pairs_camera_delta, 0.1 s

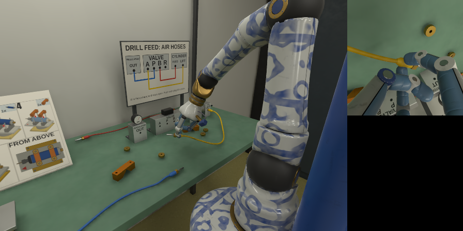R 24 77 758, -40 84 37, -91 -40 -6, 18, tips 0 29 102, 11 0 142, -12 1 142. Base. Camera 1277, -1 -93 -36

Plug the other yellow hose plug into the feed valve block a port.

position x=-16 y=-8 z=+23 rotation rx=+0.2 ry=+13.5 rz=+5.3 grip=-15 thumb thumb_x=+0 thumb_y=+0 thumb_z=+0 index index_x=-20 index_y=-3 index_z=-12 middle middle_x=+19 middle_y=-3 middle_z=-12 | base forward=+0 left=+0 turn_left=+0.0
